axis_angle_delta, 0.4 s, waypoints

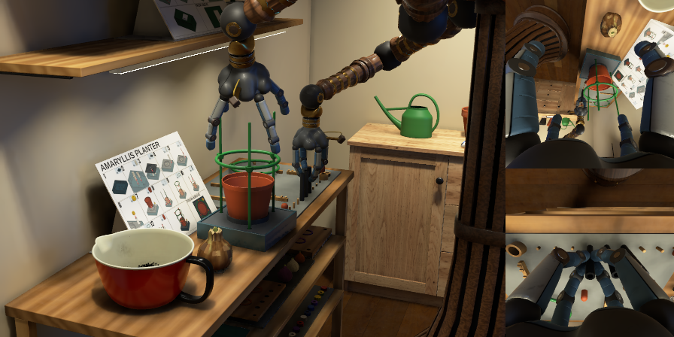R 542 -94 70, 0 0 -100, 60 80 0, 10, tips 0 -13 179, 14 0 179, 0 16 179, -15 0 178. L 404 561 399, 13 -37 -92, 46 85 -28, 195, tips 0 110 179, 110 0 179, 0 -110 179, -110 0 179. Base. Camera -415 1949 775, 48 -83 -29, -86 -50 0

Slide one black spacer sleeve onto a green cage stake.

right position: 0.0 0.0 1.6; rotation: -0.22 -0.93 -0.30 0.4; gripper: 0.0; thumb: 0.0 1.5 -0.9; index: -2.1 -0.1 -1.3; middle: 0.0 -2.3 -1.4; ring: 2.0 0.0 -1.3
left position: 0.0 0.0 0.0; thumb: 0.0 -0.1 0.1; index: 0.0 0.0 0.0; middle: 0.0 0.0 0.0; ring: 0.0 0.0 0.0
base: 0.0 0.0 0.0
